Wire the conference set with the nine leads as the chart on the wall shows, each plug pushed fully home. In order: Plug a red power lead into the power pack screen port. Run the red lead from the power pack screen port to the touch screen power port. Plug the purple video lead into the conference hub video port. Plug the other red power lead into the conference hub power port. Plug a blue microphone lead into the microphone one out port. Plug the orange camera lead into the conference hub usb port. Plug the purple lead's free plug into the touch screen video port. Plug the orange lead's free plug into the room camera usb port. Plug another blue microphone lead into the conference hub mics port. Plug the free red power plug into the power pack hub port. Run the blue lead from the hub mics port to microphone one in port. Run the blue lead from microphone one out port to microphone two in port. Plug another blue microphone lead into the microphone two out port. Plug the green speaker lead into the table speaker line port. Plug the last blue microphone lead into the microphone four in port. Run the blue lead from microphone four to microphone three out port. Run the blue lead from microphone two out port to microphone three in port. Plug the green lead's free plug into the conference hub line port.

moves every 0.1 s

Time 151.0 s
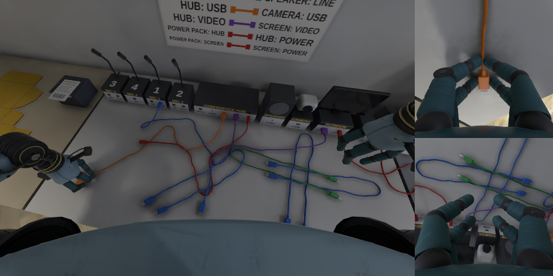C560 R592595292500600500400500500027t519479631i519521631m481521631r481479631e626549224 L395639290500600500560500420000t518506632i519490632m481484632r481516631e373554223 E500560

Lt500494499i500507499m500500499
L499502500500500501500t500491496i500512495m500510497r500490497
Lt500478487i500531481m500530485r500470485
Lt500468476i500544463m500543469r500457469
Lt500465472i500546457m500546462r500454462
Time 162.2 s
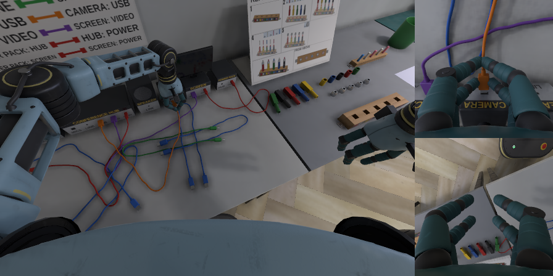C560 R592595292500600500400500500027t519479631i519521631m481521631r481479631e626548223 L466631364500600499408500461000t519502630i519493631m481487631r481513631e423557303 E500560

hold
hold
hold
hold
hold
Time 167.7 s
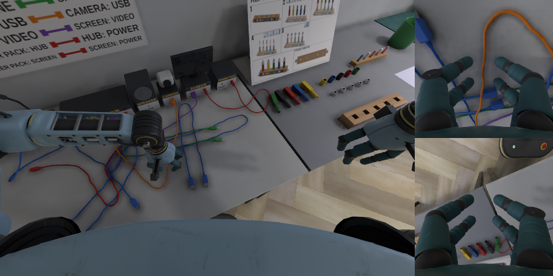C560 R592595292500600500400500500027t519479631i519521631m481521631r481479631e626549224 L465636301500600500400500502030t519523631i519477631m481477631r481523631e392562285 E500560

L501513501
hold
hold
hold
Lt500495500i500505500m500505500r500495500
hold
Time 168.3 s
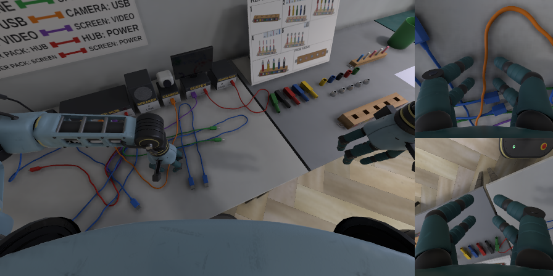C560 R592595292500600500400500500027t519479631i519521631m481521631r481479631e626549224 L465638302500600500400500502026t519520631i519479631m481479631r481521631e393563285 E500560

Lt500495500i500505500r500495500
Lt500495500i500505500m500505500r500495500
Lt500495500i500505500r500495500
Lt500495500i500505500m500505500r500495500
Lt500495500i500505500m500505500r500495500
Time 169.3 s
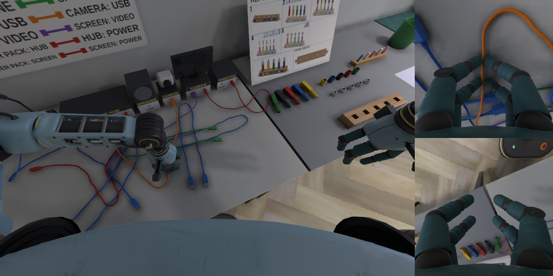C560 R592595292500600500400500500027t519479631i519521631m481521631r481479631e626549224 L465638302500600500400500502002t519508632i519490632m481490631r481509632e393563285 E500560

Lt500495499i500505499m500506499r500494499
Lt500498498i500502498m500507499r500493499
Lt500498498m500505499r500492499
Lt500483492i500523489m500521489r500479489
Lt500472484i500539474m500537473r500463472
Lt500464474i500548457m500546456r500455455
Lr500455456
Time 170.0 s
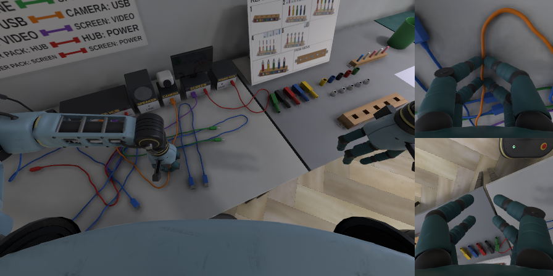C560 R592595292500600500400500500027t519479631i519521631m481521631r481479631e626549224 L465638302500600500400500502000t519507632i519491632m481493632r481505632e393563285 E500560

Lr500456457
L499498500m500543459r500458459
L499491501
L498481503
L497471504
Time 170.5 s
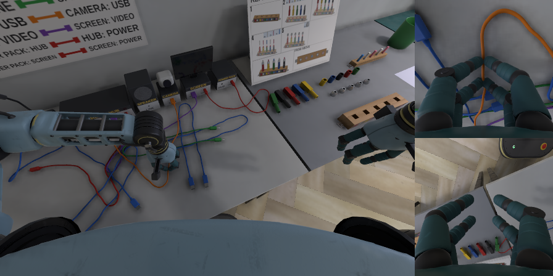C560 R592595292500600500400500500027t519479631i519521631m481521631r481479631e626549224 L465636302500600500400500502000t519507632i519491632m481494631r481504631e393562285 E500560

L495466506
L493464508e495482498
L492464509e494482497
L491464510e493481496
L491467509
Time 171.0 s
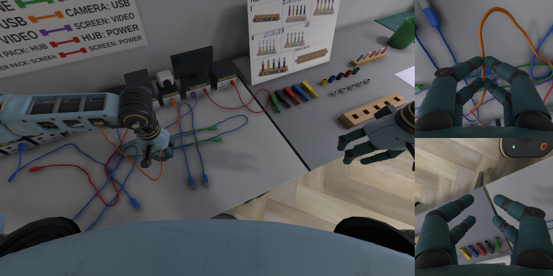C560 R592595292500600500400500500027t519479631i519521631m481521631r481479631e626548224 L462620306500600500400500502000t519507632i519491632m481494631r481504631e390555284 E500560

L492474507
L495483505
hold
hold
L499499499
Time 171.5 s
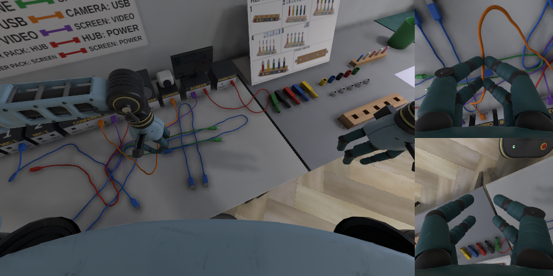C560 R592595292500600500400500500027t519479631i519521631m481521631r481479631e626549224 L461613308500600500400500502000t519507632i519491632m481494631r481504631e389552283 E500560

hold
hold
hold
L499494507500502500500
L499488515500505500500
L499480527500508500500
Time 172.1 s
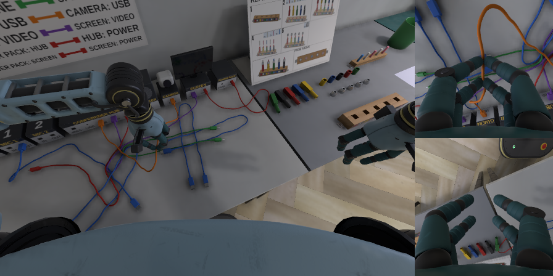C560 R592595292500600500400500500027t519479631i519521631m481521631r481479631e626549224 L460611311500600500400500505000t519507632i519491632m481494631r481504631e389551283 E500560

L500474536500510500500
L504471547500512500500
L509473553500513500500
L517480558501514500500
L525488558501514500500
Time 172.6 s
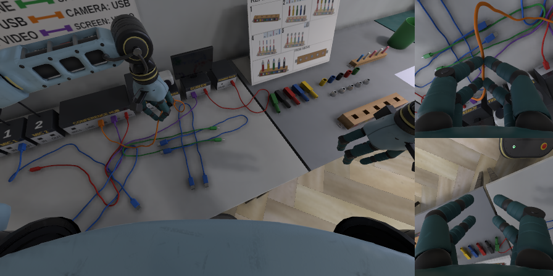C560 R592595292500600500400500500027t519479631i519521631m481521631r481479631e626549224 L464600333500600499403500523000t519507632i519491632m481494631r481504631e398548291 E500560

L531498557501514500500
L536508554501514500500
L537521548502515499500
L537532541502515499500
L534544531502515500500
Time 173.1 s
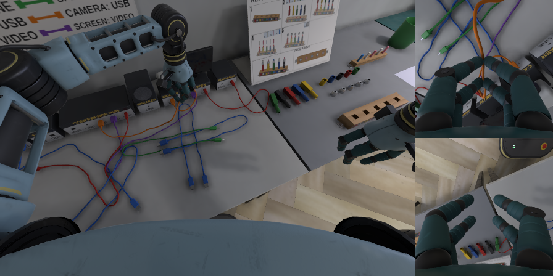C560 R592595292500600500400500500027t519479631i519521631m481521631r481479631e625548223 L479607354500600497410501544000t519507632i519491632m481494631r481504631e420550303 E500560

L530552523503514500500i500546458
L523555514503513500500
L516551509502511499500
L509542504502509499500
L505532502502507500500t499465474i500546459m500543460r500459461
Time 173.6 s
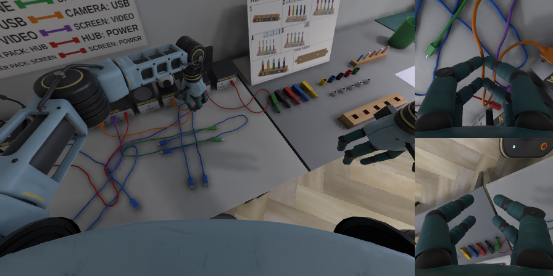C560 R592595292500600500400500500027t519479631i519521631m481521631r481479631e625548223 L488628360500600498419501559000t519507632i519492632m481494631r481504631e436559305 E500560

L501521500t499475483i500536473m500533474r500469474
L500512500501502500500t499496494i500511492m500508492r500494493
L499505499t499512499i500490499m500487500r500515500
Lt499514500i500486500m500484501r500519501
Lt500515501i500484501m500483502r500519502
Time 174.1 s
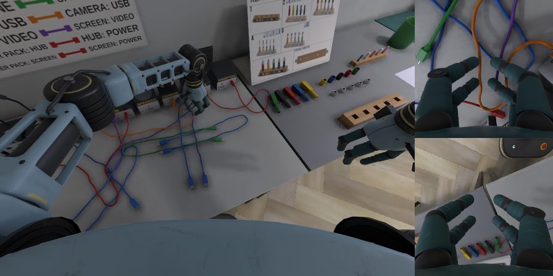C560 R592595292500600500400500500027t519479631i519521631m481521631r481479631e625548223 L488632360500600499421500561020t518519631i519483631m481482631r481517630e438562305 E500560

L499498499t500506501i500492501m500492501r500511501
L499492499t500501500i500498500m500498500r500507501
L499485499t500498500
L498476494m500501500
L496471487
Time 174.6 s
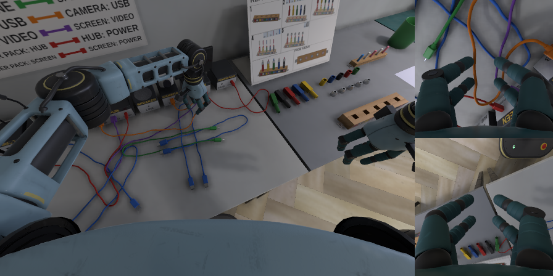C560 R592595292499600500400499500027t519479631i519521631m481521631r481479631e625548223 L488627359500600500421500561027t518522631i519478631m481478631r481525631e436560305 E500560

L495472477r500499500
L494477472r500497500
L495485478
hold
hold
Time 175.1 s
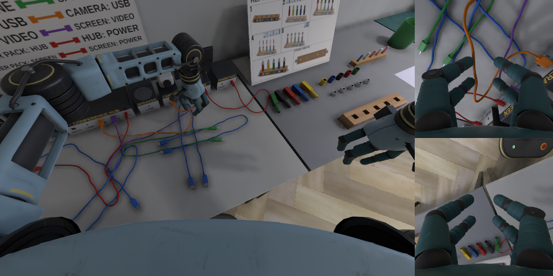C560 R592595292499600500400499500027t519479631i519521631m481521631r481479631e626549224 L487620352500600500421500561027t518521631i519478631m481478631r481522631e427556304 E500560

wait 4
L498499499
hold
hold
hold
L498497498501507500500
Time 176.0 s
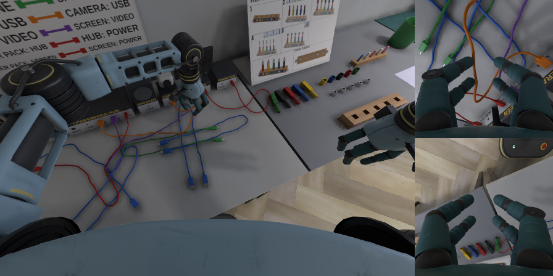C560 R592595292500600500400500500027t519479631i519521631m481521631r481479631e625548223 L486620351500600499421500561027t518521631i519478631m481478631r481522631e427556304 E500560

L498494497501515500500
L497490496501526500500
L496488493500534500500
L494488489500542500500
L492491485500548500500e486493497
